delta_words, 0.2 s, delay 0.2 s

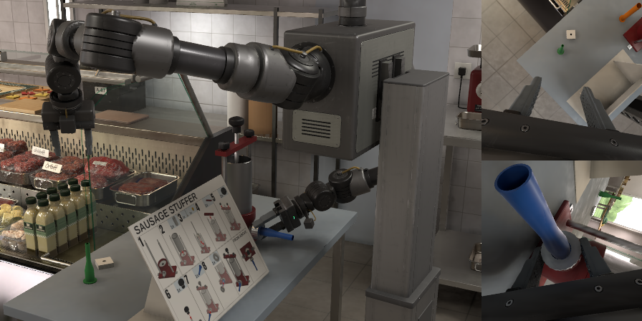R 55 788 1860, -87 44 -21, -28 -80 -54, 53. L -388 430 1494, -5 93 37, 99 0 14, 60. Base. Camera 842, 0 29 96, 100 0 0

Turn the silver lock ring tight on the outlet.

R right 1 up 1 tipaway 18 tipright 9 open 15 L right 1 B500500500
